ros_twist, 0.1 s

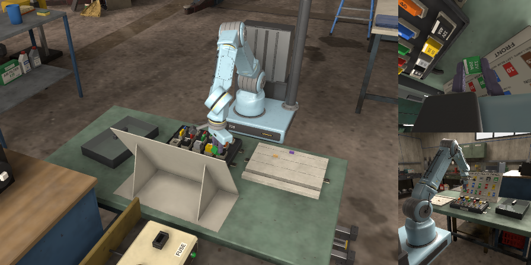R 623 37 118, 2 -3 -100, 59 81 -1, 27. Base. Camera 1688 454 941, -76 -34 -56, -41 91 -1

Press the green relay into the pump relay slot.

twist: {linear: {x: -0.070, y: -0.205, z: 0.021}, angular: {x: 0.34, y: 0.25, z: -0.54}}
gripper: {position: 0.000}
cmd_vel: {linear: {x: 0.000, y: 0.000}, angular: {z: 0.00}}
